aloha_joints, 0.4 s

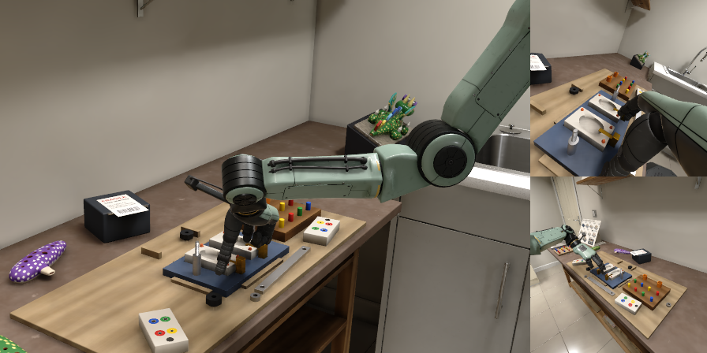R joints -57 25 63 -42 -100 125, 500 367 881, 25 4 -97, 41 -91 7, 115, tips 19 -11 148, 31 123 150, 8 124 150, -14 49 79. Torso joints 775. Base. Camera -459 1140 1477, 71 -62 -33, -64 -76 5
[-1.002, 0.443, 1.095, -0.725, -1.741, 2.176, 1.00, 0.019, -0.011, 0.148, 0.031, 0.123, 0.150, 0.008, 0.124, 0.150, -0.014, 0.049, 0.079, 0.775, 0.000, 0.000, 0.000]

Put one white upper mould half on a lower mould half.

[-1.041, 0.321, 1.342, -0.728, -1.616, 1.793, 0.75, 0.019, 0.005, 0.149, 0.031, 0.108, 0.150, 0.008, 0.107, 0.150, -0.014, 0.049, 0.079, 0.775, 0.000, 0.000, 0.000]
